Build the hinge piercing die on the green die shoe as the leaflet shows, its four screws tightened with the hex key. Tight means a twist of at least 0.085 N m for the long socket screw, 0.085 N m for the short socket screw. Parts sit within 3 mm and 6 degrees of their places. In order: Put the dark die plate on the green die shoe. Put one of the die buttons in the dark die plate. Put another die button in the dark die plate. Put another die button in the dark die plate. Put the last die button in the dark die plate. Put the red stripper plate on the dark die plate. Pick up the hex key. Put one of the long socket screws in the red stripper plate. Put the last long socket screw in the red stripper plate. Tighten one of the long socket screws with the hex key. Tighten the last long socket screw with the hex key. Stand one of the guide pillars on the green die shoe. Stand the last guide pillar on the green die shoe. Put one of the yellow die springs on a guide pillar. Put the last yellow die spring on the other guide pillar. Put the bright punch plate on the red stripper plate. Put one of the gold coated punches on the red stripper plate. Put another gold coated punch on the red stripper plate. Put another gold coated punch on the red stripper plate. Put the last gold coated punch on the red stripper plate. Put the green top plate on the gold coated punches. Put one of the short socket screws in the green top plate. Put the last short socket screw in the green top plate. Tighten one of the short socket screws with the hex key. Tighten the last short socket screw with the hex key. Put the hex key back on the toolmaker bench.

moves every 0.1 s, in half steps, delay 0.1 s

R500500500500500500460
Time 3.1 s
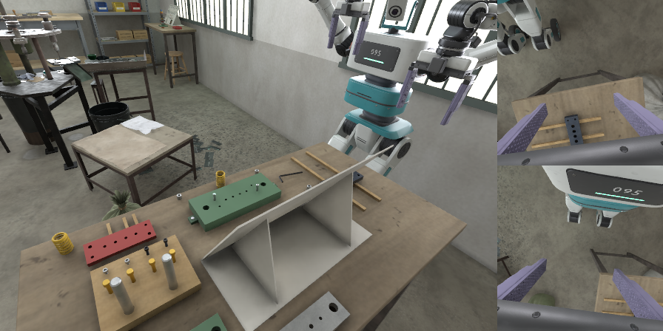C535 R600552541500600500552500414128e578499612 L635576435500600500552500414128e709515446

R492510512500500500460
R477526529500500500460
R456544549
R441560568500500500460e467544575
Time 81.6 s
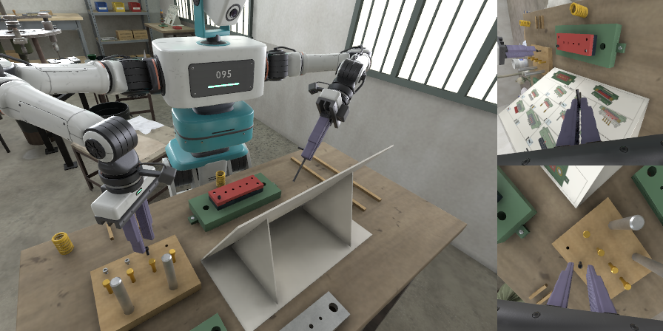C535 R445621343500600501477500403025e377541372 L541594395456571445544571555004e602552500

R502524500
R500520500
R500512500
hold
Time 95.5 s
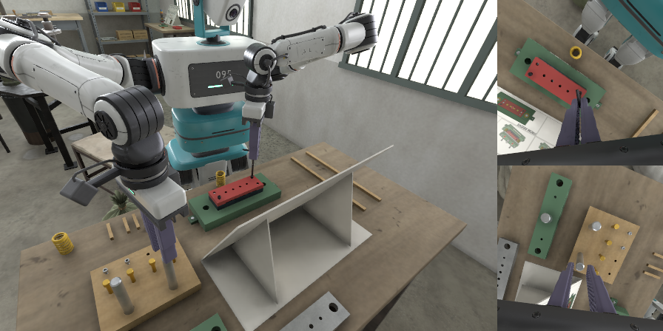C535 R464601324500600500427500569024e403527367 L506601406500600500523500597004e573523440

L500502498500612500500
L500502498500614500500
L500502498500614500500
L500502498500612500500e502524491
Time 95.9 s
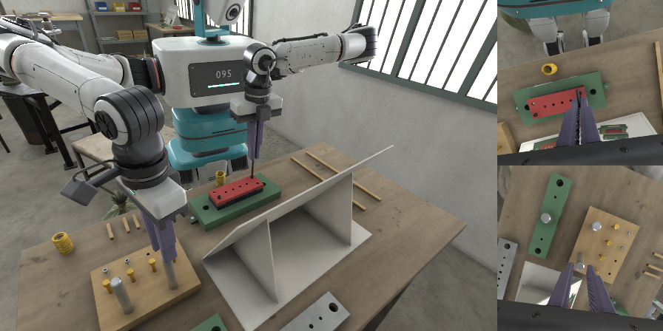C535 R464601324500600500427500569024e403526367 L506601406500600500593500538004e574529437

L498502498500612500500
L498502498498614500500
L498502500498614500500
L498502500498612500500e501520494
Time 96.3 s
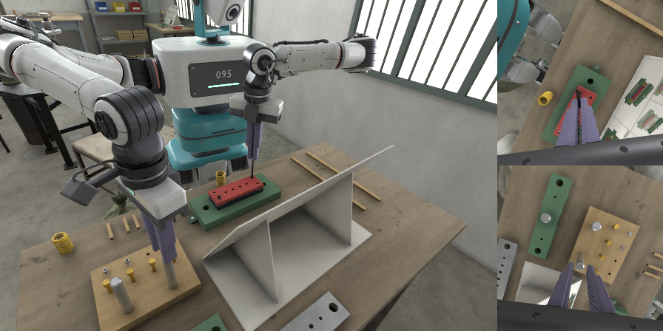C535 R464601324500600500427500569024e403526367 L506601406500600500589500455004e575535435

L498502500500612500500
L498502500500612500500
L498502500500614500500
L498502500500614500500e501518496
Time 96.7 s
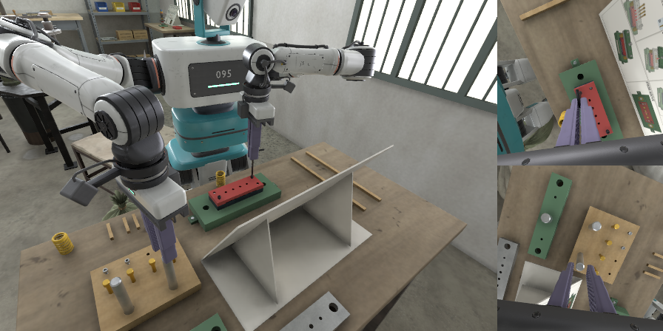C535 R464601324500600500427500569024e403526367 L506602406500600500535500406004e575540434

L498502500500612500500
L500502500500612502500
L500502502500614502500
L500502502500614502500e504518499
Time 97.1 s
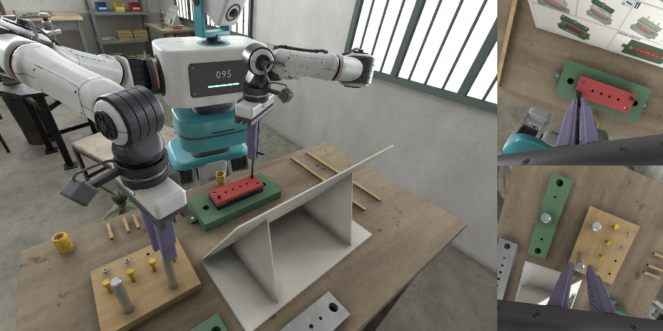C535 R464601324500600500427500569024e403526367 L506602406500600501443501418004e575544432

L500502502500612500500
L500502502500612500500
L500502502500614500500e502500502
L500502500500614500500e505488505
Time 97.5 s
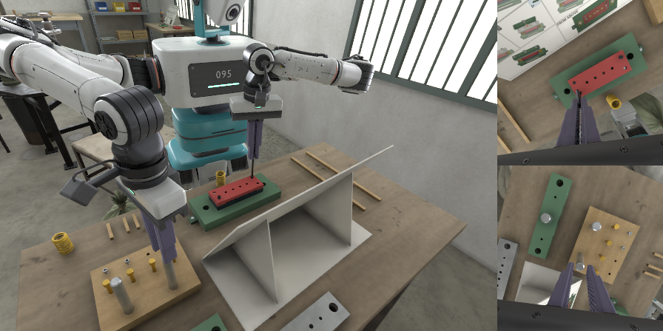C535 R464601324500600500427500569024e403526367 L506602407501600500402501478004e575548432

L502502500500612500500
L502502500502612500500e500512498
L502502500502606500500
L500502500500566500500
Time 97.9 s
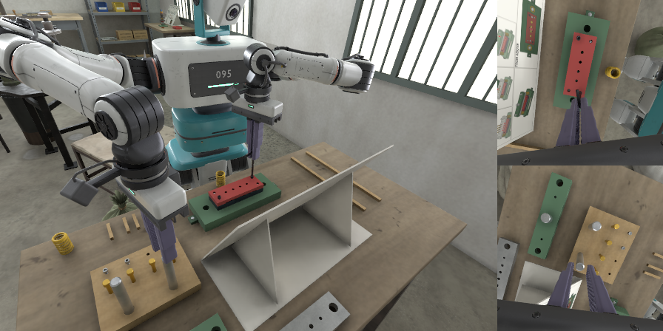C535 R464601324500600500427500569024e403526367 L506602406500600500426500567004e575548432

L500502500500522500500
hold
hold
L500494500
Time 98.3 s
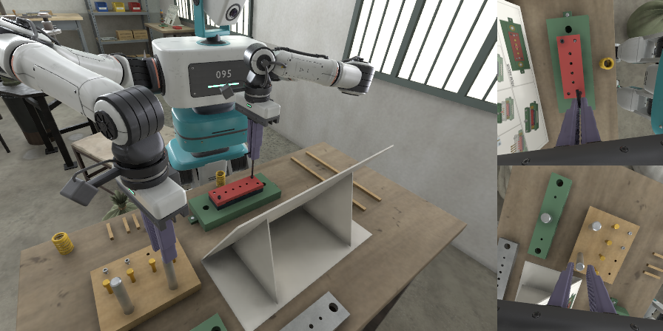C535 R464601324500600500427500569024e403526367 L506602406500600500440500580004e575549432

L500486500500492500500
L500486500500450500500
L498494500500406500500e501478504
L498500500500388500500
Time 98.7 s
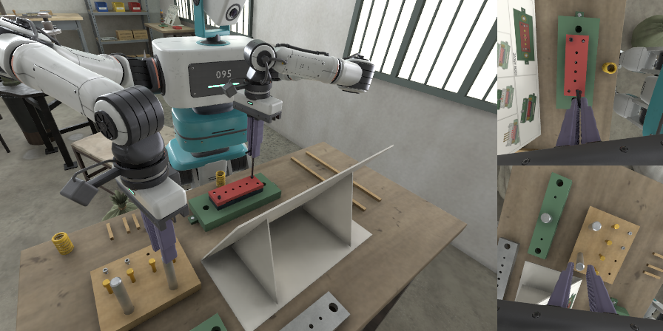C535 R464601324500600500427500569024e403526367 L506600406500600500428500570004e575548432

L498500500500384500500
L498500500500382502500e503478507
L500500498500382502500
L500500500500384500500
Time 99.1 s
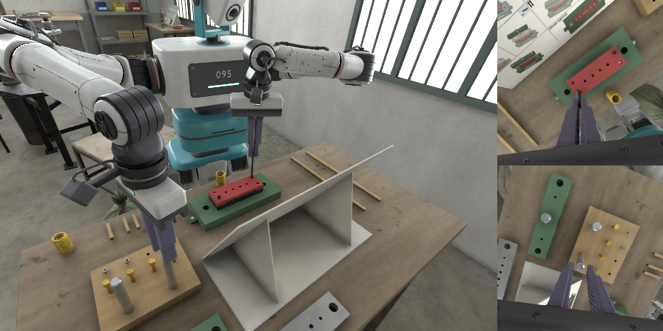C535 R464601324500600500427500569024e403526367 L506600406500600500402500479004e575543433

L498500500500384500500e497476505
L498500498500382500500
L500498498500382500500
L500500498500382500500e497474507
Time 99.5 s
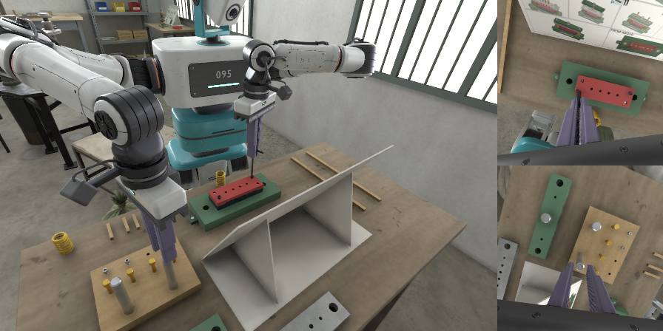C535 R464601324500600500427500569024e403526367 L505600406500600500445500417004e575538434

L500500498500382500500
L500500498500384500500e496470509
L502500500500384500500
L502498498500382500500
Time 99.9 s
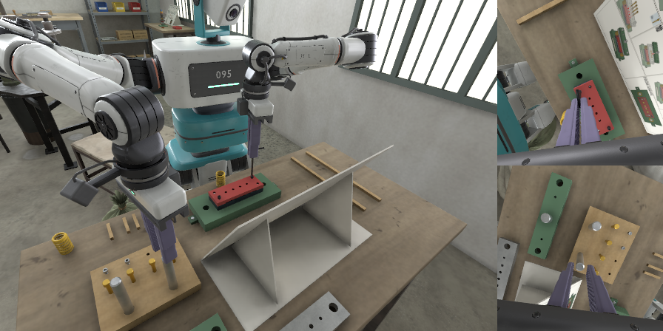C535 R464601324500600500427500569024e403526367 L505600406500600500529500404004e574532436

L500500498500382502500e496472511
L502500500500384502500
L502500502500384500500
L502500502500382500500e492468512
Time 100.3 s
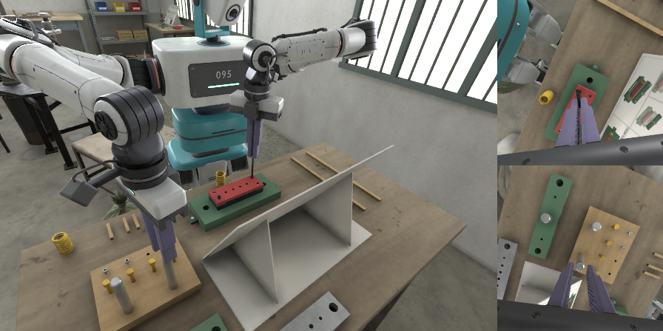C535 R464601324500600500427500569024e403527367 L506600406500600500596500473004e573526438

L502500500500382500500
L502500500500382502500e488466514
L500500502500384502500
L500498502500384500500
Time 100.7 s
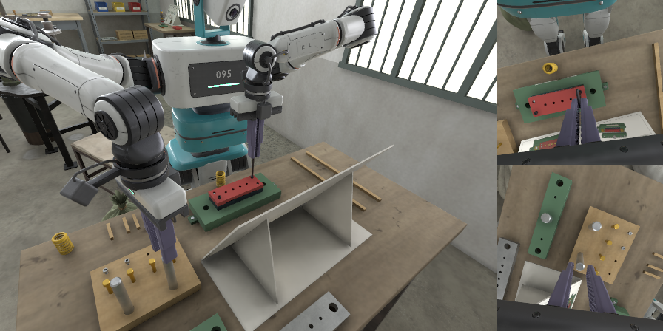C535 R464601324500600500427500569024e403526367 L506600406500600500587500549004e571519441

L500500502500390500500e482466513
L500506500500432500500
L500512500500484500500
L500512500500546500500
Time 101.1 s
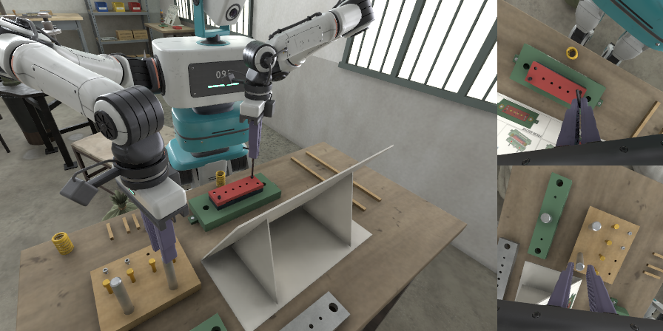C535 R464601324500600500427500569024e403526367 L506600406500600500532500595004e568513443

L500508498500594500500
L500504498500614500500e516534487
L500502498500616500500
L500502498500618500500
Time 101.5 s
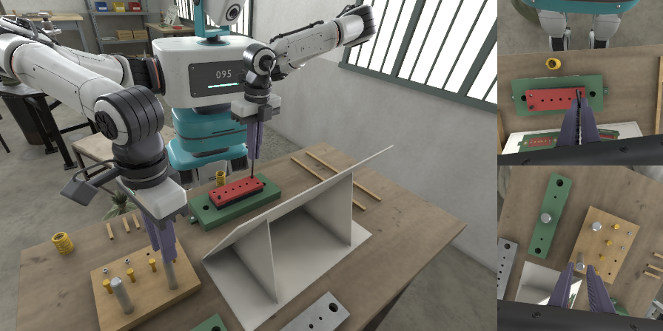C535 R464601324500600500427500569024e403526367 L506602406500600500578500562004e571519441

L500502498500618500500e510532488
L500502498500618500500
L500502498498618500500
L500502498498618500500e506528491
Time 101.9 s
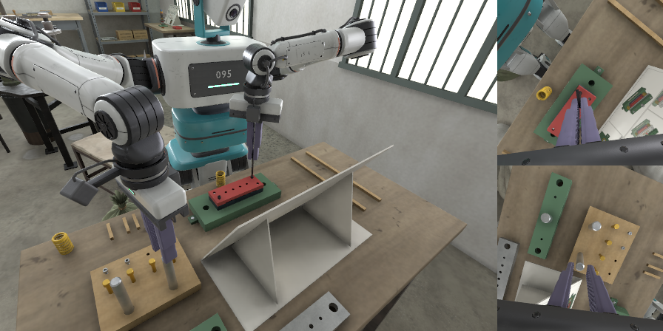C535 R464601324500600500427500569024e403526367 L506602406500600501595500468004e573526438

L498502498500618500500
L498502500500618500500
L498502500498618500500e505526493
L498502500498616500500
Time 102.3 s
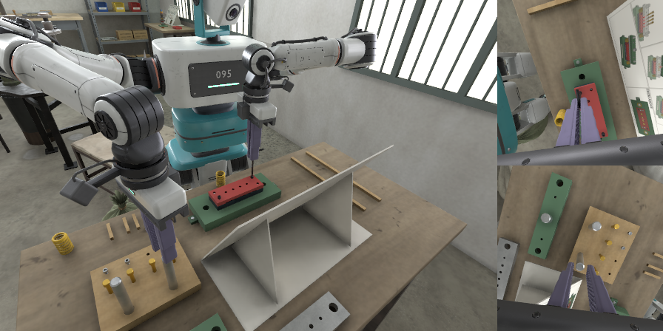C535 R464601324500600500427500569024e403526367 L506602406500600501545501411004e574532436

L500502500500616500500
L500502500500618500500e505524495
L500502500500618502500
L500502502498618502500
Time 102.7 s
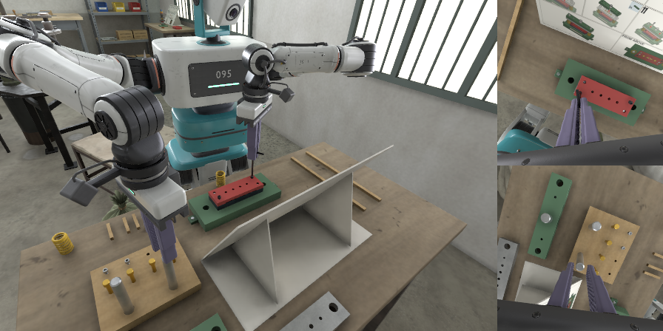C535 R464601324500600500427500569024e403526367 L506602406501600501449501414004e575537434

L500502502498618500500e504520497
L500502500500618500500
L500502500500618500500
L502502500500616500500e502518498
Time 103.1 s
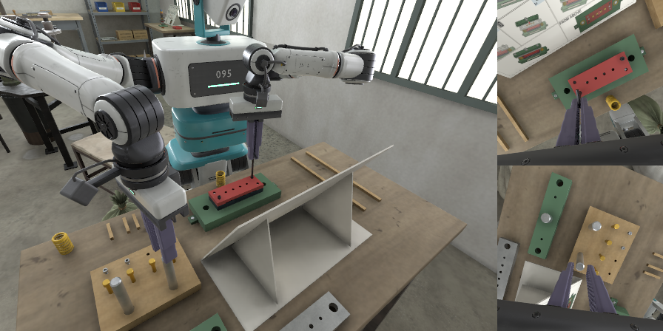C535 R464601324500600500427500569024e403526367 L506602407501600500401501485004e575542433

L502502500500616500500
L502502500500618500500
L502502500500610500500
L502502500500568500500
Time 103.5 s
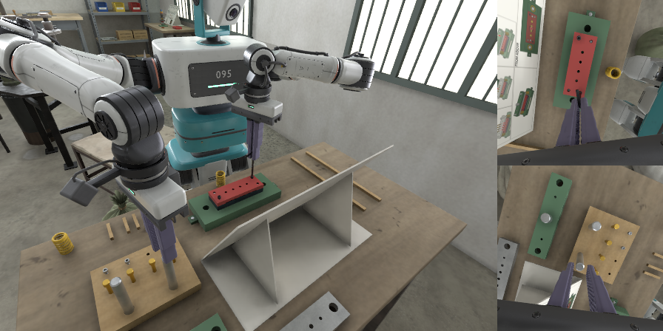C535 R464601324500600500427500569024e403526367 L506602406500600500426500567004e575547432

L500502500500524500500
hold
hold
L500494500
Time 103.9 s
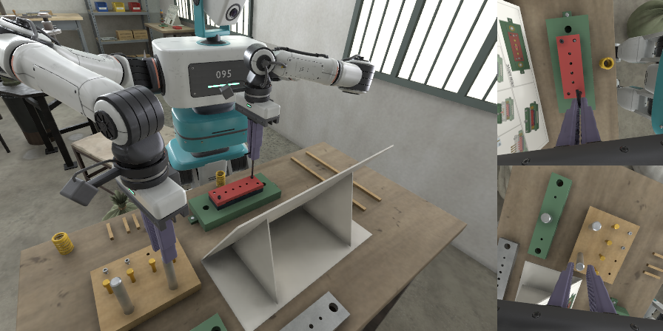C535 R464601324500600500427500569024e403526367 L506602406500600500441501581004e575549432

L500486500500490500500
L500486500500450500500e501478504
L498494500500406502500e501474506
L500500500500386502500
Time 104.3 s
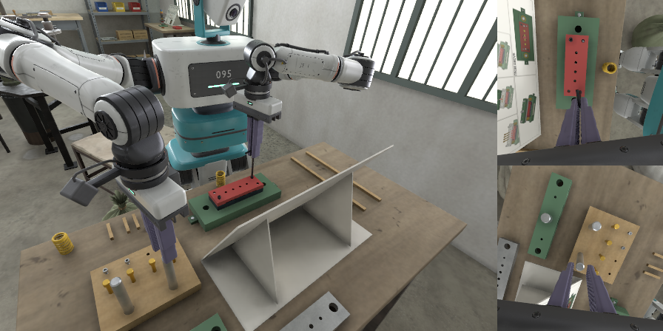C535 R464601324500600500427500569024e403526367 L506600406500600500422501563004e575546432

L498500500500384500500
L498500500500384500500e497474505
L498500498500384500500
L500500500500382500500
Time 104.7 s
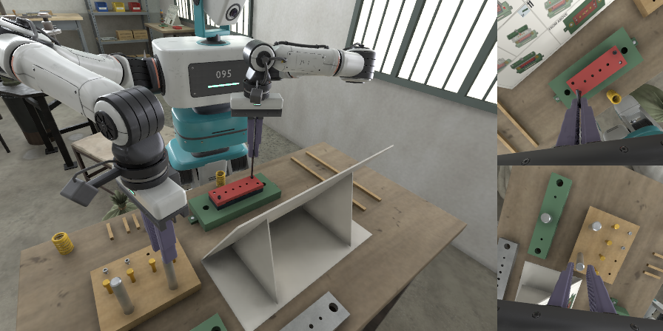C535 R464601324500600500427500569024e403526367 L506600406500600500402500480004e575541433

L498500498500382500500e499476506
L500500498500382500500
L500498498500382502500
L500500498500384502500e498474509
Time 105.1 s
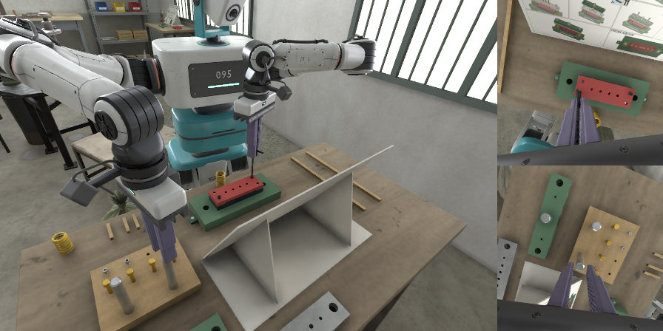C535 R464601324500600500427500569024e403527367 L506600406500600500454500411004e575536435

L500500498500384500500
L500500498500382500500
L500500498500382500500e496472509
L502500500500382500500
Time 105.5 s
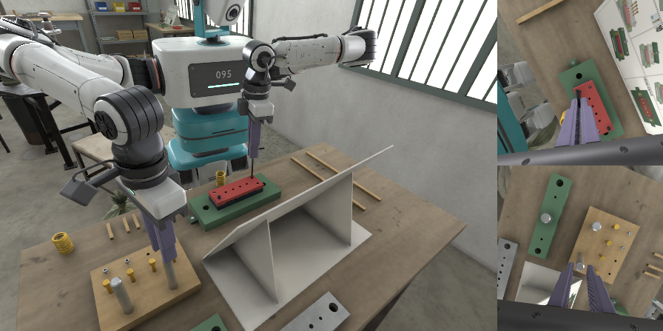C535 R464601324500600500427500569024e403526367 L506600406500600500540500408004e574531436

L500498500500384500500e494468511
L502500500500384502500
L502500500500382502500e492468514
L502500500500382500500
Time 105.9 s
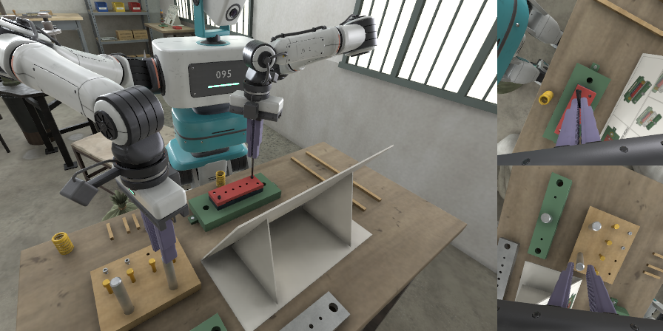C535 R464601324500600500427500569024e403526367 L506600406500600500593500463004e573524439

L500498500500384500500
L500500502500384502500e489466516
L502500502500382500500
L502500502500382500500
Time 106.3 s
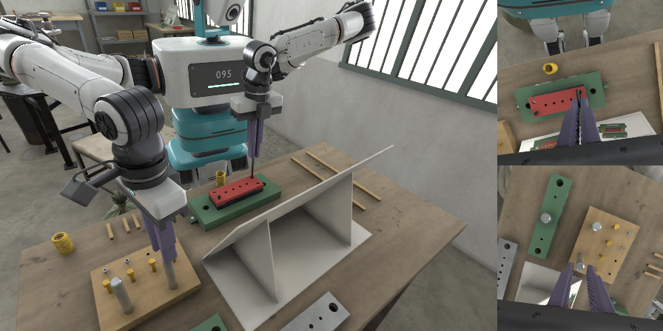C535 R464601324500600500427500569024e403526367 L506600406500600500582500558004e570517442

L500500500500390500500e483466515
L500506500500432500500
L500512500500484500500
L500512500500546500500
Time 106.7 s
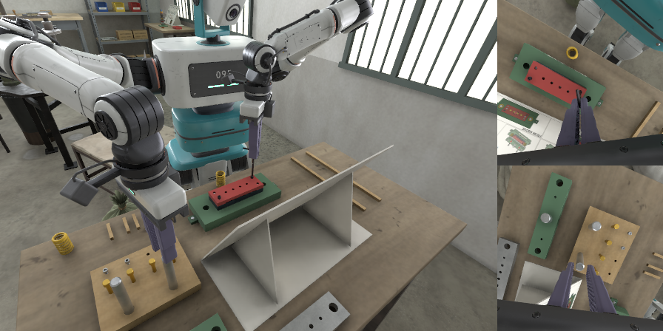C535 R464601324500600500427500569024e403526367 L506600406500600500532500595004e567511444

L500508498500594500500
L500504498500614500500e518534487
L500502498500618500500
L500502498500618500500
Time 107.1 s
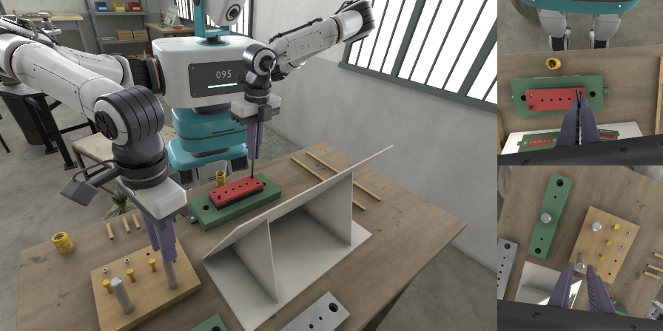C535 R464601324500600500427500569024e403526367 L506602406500600500578500563004e569516442

L500502498500618500500e514534487
L500502498500618500500
L500502498498618500500e510530490
L500502500498618500500
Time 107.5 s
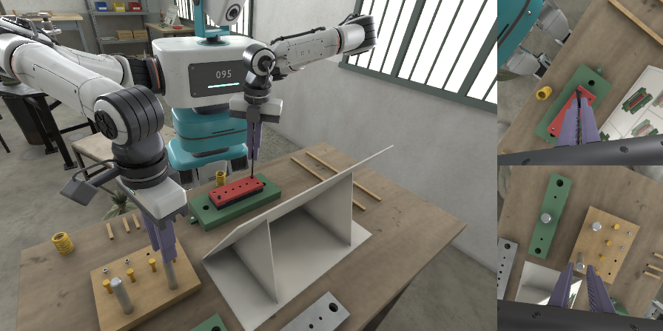C535 R464601324500600500427500569024e403526367 L506602406500600501595500468004e572524439

L498502500500618500500
L498502500500618500500e504528489
L498502500500618500500
L500502500498618500500
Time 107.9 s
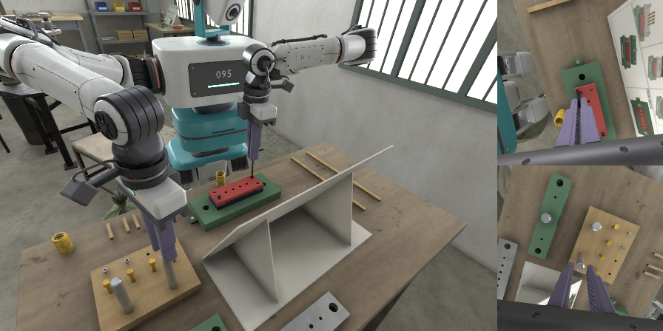C535 R464601324500600500427500569024e403526367 L506602406500600501535500406004e574530436

L500502500498618500500e505524495
L500502500500618500500
L500502500500618500500
L500502500500616500500e505526495
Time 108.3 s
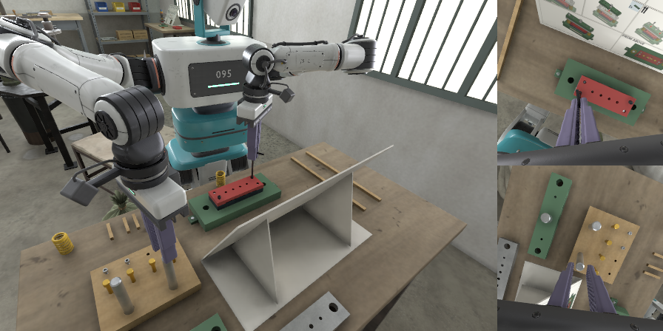C535 R464601324500600500427500569024e403526367 L506602406500600500459501409004e575536435

L500502502498616500500
L502502500498618500500e504520497
L502502500500618500500
L502502500500618500500
